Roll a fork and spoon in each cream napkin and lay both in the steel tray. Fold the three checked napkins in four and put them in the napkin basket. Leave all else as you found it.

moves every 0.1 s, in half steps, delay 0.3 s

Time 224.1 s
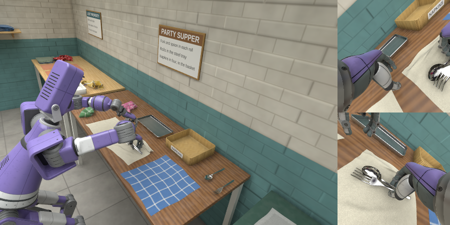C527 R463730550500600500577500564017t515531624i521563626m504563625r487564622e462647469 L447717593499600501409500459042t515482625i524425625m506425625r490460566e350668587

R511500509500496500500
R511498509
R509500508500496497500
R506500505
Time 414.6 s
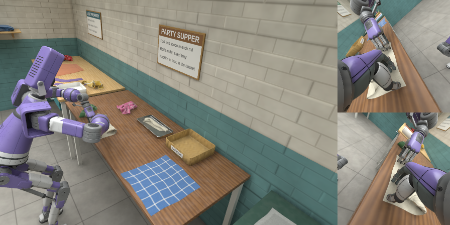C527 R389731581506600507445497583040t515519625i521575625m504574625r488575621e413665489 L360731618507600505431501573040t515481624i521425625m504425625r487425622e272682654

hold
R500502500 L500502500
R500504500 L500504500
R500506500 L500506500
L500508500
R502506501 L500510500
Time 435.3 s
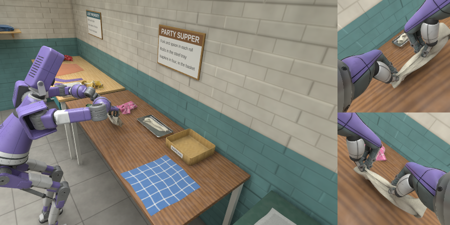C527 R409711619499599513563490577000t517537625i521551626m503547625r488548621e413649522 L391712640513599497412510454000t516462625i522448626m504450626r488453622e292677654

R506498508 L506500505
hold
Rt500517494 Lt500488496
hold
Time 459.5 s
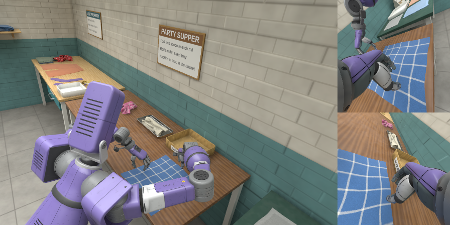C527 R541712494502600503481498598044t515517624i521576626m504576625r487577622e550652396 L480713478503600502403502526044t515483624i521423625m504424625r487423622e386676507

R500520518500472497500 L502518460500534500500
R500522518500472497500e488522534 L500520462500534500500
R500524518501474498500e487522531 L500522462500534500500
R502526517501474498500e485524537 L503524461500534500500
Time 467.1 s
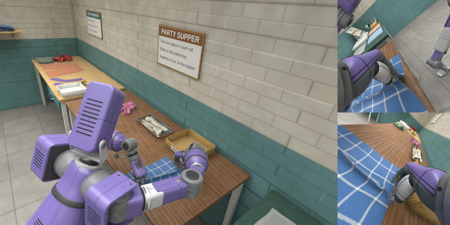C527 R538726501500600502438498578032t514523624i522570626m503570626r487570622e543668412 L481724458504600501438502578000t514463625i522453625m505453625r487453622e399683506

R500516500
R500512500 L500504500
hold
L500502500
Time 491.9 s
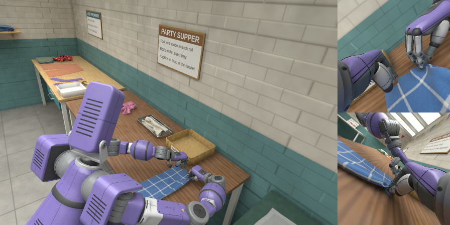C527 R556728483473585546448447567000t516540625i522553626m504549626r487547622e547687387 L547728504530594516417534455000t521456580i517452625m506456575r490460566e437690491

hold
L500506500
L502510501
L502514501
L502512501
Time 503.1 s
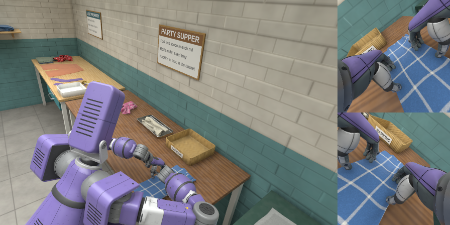C527 R529730461496600504561499579052t515513624i521580626m504581626r488581621e552671373 L507730484504600495416501445051t515486624i521420625m504420626r488419622e415690502

hold
R500502500 L500502500
R500504500 L500504500
R500506500 L500508500
R500508500 L500510500
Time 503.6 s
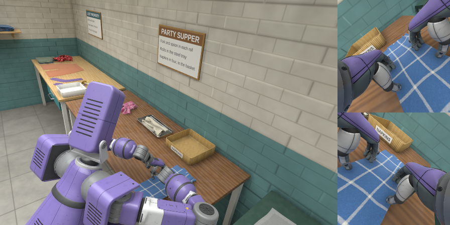C527 R529731461497600504561499579052t515513624i521580626m504580626r488581621e552671373 L507731484504600495416501445051t515486624i521420625m504420626r488419622e414690502

Rm501500500 L500510500
R500508500 Lm500499500
hold
Rt501500500
hold
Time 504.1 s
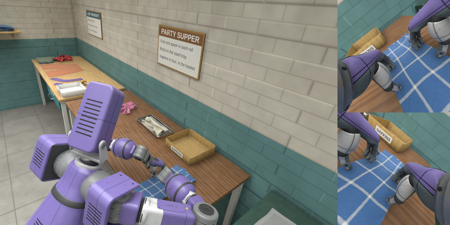C527 R529731461497600504561499579052t515513624i521580626m504580625r488581621e552671373 L507731484504600496416501445051t515487624i521420625m504420625r488419622e414690501

Rt500505500i500495500m500495500r500495500 Lt500495500i500505500m500504500r500505500
hold
Ri500495500r500495500 Li500505500m500504500r500505500
R500508500t500505500i500494500m500496500r500495500 Lt500495500i500505500m500504500r500506500
Ri500494500m500496500r500495500 Lm500504500r500506500
Rt501505500i500494500m500496501r500495500 Li500504500m500504500r500506500
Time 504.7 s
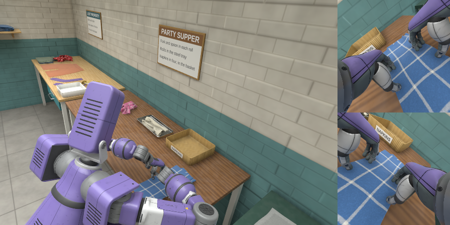C527 R529731461496600504561499579046t514514624i521575626m504576625r488576622e552671373 L507731484504600495416501445046t515485624i521425625m504423625r488424622e415690501

Rt501505500i500494500m499496501r500495500 Lt501495500i500504500m500504500r500506500
Rt501506500i500494500m499496500r500495500 Lt501494500i500504500m500504501r500506500
Rt500505500i500494500m500495500r500495500 L499508502i500504500m500504501r500506500
Rt500506500i500494500m500495500r500495500 Lt500494500i500504500m500504500r500506500
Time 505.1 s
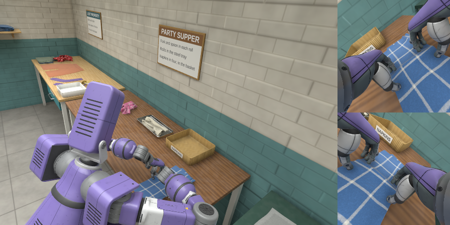C527 R529731461497600504561499579037t515517624i521568626m504571625r488569622e552671373 L507731484504600495416501446040t514484624i521431625m504428625r488432622e415690501

Rt500506500i500493500m500495500r500495500 Lt500494500i500504500m500505500r500506500
Rt500507500i500493500m500495500r500495500 Lt500494500i500504500m500505500r500506500
Rt501507500i500493499m500495500r500495500 Lt500493500i500505500m500504500r500506499
R503508500t501507499i500492499m500495500r500495500 Lt500493500i500505500m500505500r500506499
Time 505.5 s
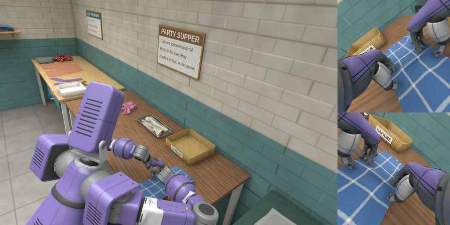C527 R529731461496600504561499579028t514520625i521560626m504565625r488563622e552671373 L507731484504600495416501446031t515480625i521435625m504433625r488440622e414690501

Rt500508499i500493499m500495500r500495500 Lt500493500i500505500m500505500r500506500
Ri500494499m500495500r500495500 Lt500492499i500505500m500505500
Rt500506500i500495499m500496500r500495500 Lt500492499i500505500m500505500r500505500
Rt500506500i500496499m500496500r500495500 L502508501t500492500i500506500m500505500r500504500
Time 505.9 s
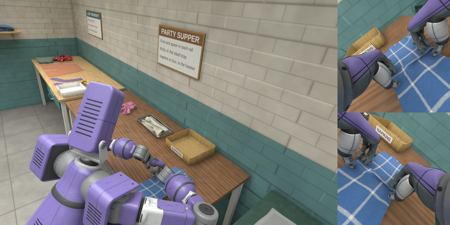C527 R529731461496600504561499579014t515526624i521552626m504559625r488557622e552671373 L507731484504600495416501446020t515475625i521441626m504439625r487447622e414690501

Rt500506500m500496500r500495500 Li500506500m500505500
Rt500502499m500495500r500495500 Lt501493500i500506499m500505500
Rt500501499m500495500 L500510503t501497499i500507498m500505500
Rm500495500 Lm500505500
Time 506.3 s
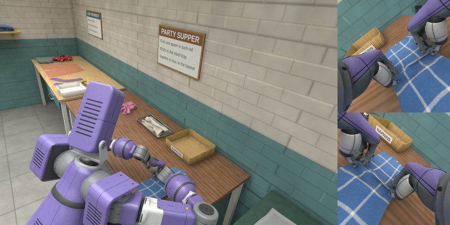C527 R529731461496600504561499579007t515529625i521549625m504554625r488550622e552671373 L507731484504600495416501446008t514469625i521446626m504445625r487452622e415690501

Rt500506499i499498499m500500499 L499508502m500505500
R498510499t501514497i499494498m500499499 Lt501491499i499503499m500500499
Rt502522494i499489496m500497498 Lt501483496i499507497m500501498
R501508498t502523492i499487494m500495497 L499510502t502476492i498512495m500504497
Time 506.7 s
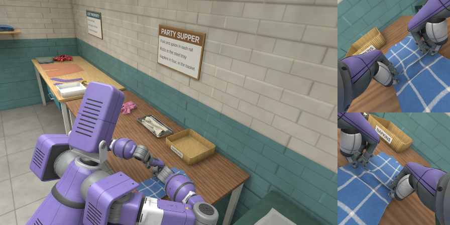C527 R529731461497600504561499579004t515530624i521547625m504549625r488547622e552671373 L508731484504600495416501446004t515470625i522450626m504451625r487453622e415690501

Rt502522492 Lt503476491i498514494
Rt502523492m501494498
Rm501495498
R503510497 Lm501506497
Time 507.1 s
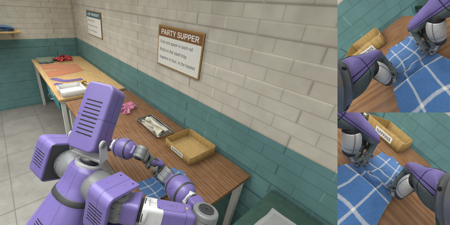C527 R529731461496600505561499579001t514532624i518547624m503549624r488547622e552672373 L508731484505600495416501446000t515464624i521450626m504450625r487453622e415690501

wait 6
R501508496 L499508502
hold
R501510498 L499510502
hold
hold
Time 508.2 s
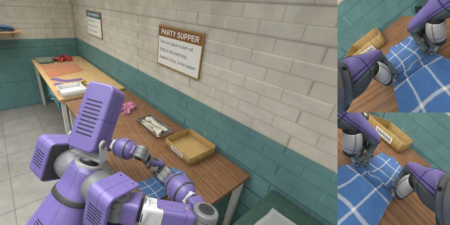C527 R529731461497600505561498579000t514532624i517547624m504548624r488547622e552672373 L508731484505600495416501445000t514464624i521450626m504450624r487453622e415690501

hold
hold
R503508497
hold
hold
R500510497
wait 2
R501502498 L497502500502498501500
R501494498 L497494500
R501482498 L500482500
R500472500 L500472500502500501500m500505498
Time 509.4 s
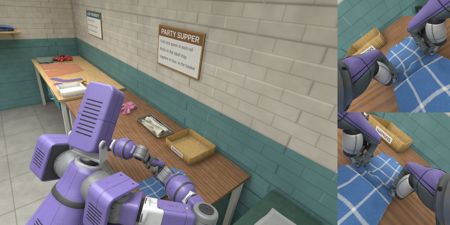C527 R529731461496600504561499579000t514532624i518547624m504548624r488547622e552672374 L508731484505600496416501445000t515463624i521449626m504450624r487453622e415690501

R500466500 L500466500i499515494
R500464500 L502462501
R500464500 L500464500t502479492
R500470500 L498470499m501504498
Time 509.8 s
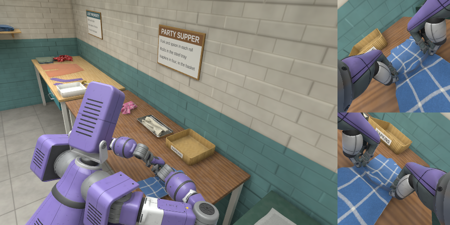C527 R529726461497600504561499579000t514532624i518547624m504548624r488547622e552670373 L508726484504600497417501445000t516462624i521449626m504452624r487453622e416688502

R500476500 L500476500t501478491
R500484500 L502484501i498515493
L500494500
L499498502
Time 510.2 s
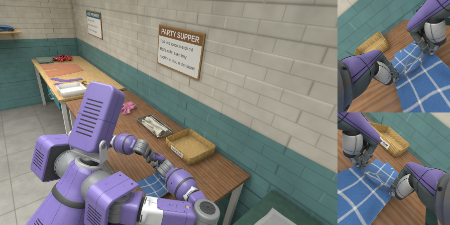C527 R529719461496600504561499579000t513532624i518547624m504548624r488547622e552667373 L508719484504600497417501445000t516463624i522450626m505453624r487453622e417685503

R501500498 L499500502m500504498
hold
hold
L499500502
R500492500 L499492502
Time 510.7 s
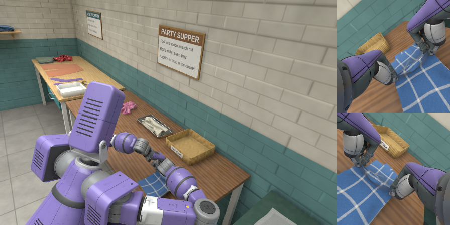C527 R529718461496600504561499579000t514532624i518547624m504548624r488547622e552667373 L508718484504600497417501445000t515462624i517448626m505453624r487453622e417685503

R500484500501500498500 L500484503503500500500
R502472501503500497500 L502474501e503480505
R502464501503502497500 L502466501503500497500
R502460501501502496500 L503460503503500497500
R500458503502502494500e502478507 L505458504504502495500
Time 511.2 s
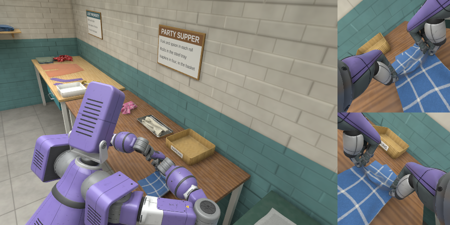C527 R529716461497600505561498579000t514532624i518547624m504548624r488547622e553666373 L508716484504600498417502445000t515462624i517448626m505453624r487453622e418683503

R502454504504502495500 L505456504504502495500
R503456505505502497500 L503456505505502497500
R505456507505502494500 L508454506507504495500
R505458507505502494500 L509456508505504494500
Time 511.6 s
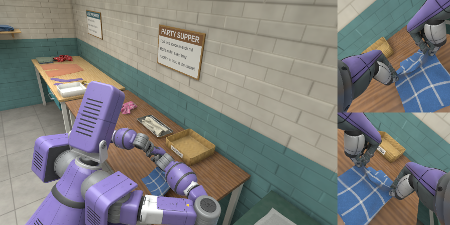C527 R529707462501600507562494578000t514532624i518547624m504548624r488547622e553661374 L509708485507600500416506446000t515462624i517448626m505453624r487453622e419679504

R505462507504502495500 L508462509504502495500
R506466505504502495500 L506468508504502495500e503478503
R505474504503502497500 L506476505
R503482503 L505482504503502497500
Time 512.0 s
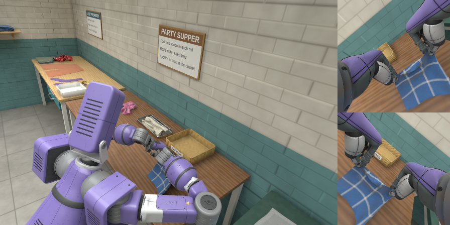C527 R530698463504599510563489577000t514532624i518547624m504548624r488547622e553659375 L510698486511599503416511447000t515462624i517449626m505453624r487453622e420675505

R503492503
R502498501501500498500
L499500502
hold
